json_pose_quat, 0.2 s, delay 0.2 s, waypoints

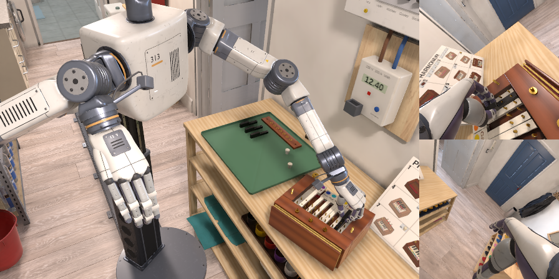R 391 -410 577, 0 0 -100, 94 -34 0, 96, tips 15 -12 123, 21 106 124, 4 106 125, -13 107 122, -28 104 102. L 715 198 118, 3 6 -100, -98 19 -2, 7, tips 15 -34 125, 25 -56 126, 6 -56 126, -10 -43 56, -22 -42 51. Base. Camera 748 -712 1056, -43 66 -61, 84 55 0
{"right": {"position": [0.391, -0.410, 0.577], "rotation": [0.000, -0.819, -0.574, 0.000], "gripper": 0.096, "thumb": [0.015, -0.012, 0.123], "index": [0.021, 0.106, 0.124], "middle": [0.004, 0.106, 0.125], "ring": [-0.013, 0.107, 0.122], "little": [-0.028, 0.104, 0.102]}, "left": {"position": [0.715, 0.198, 0.118], "rotation": [0.032, -0.637, 0.770, 0.014], "gripper": 0.007, "thumb": [0.015, -0.034, 0.125], "index": [0.025, -0.056, 0.126], "middle": [0.006, -0.056, 0.126], "ring": [-0.010, -0.043, 0.056], "little": [-0.022, -0.042, 0.051]}, "base": [0.000, 0.000, 0.000]}

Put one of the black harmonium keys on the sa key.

{"right": {"position": [0.390, -0.411, 0.578], "rotation": [0.000, -0.816, -0.578, 0.002]}, "left": {"position": [0.715, 0.198, 0.116], "rotation": [0.032, -0.642, 0.766, 0.014], "gripper": 0.000, "thumb": [0.016, -0.051, 0.119], "index": [0.023, -0.048, 0.124], "middle": [0.006, -0.048, 0.122], "ring": [-0.010, -0.043, 0.055], "little": [-0.021, -0.041, 0.052]}}
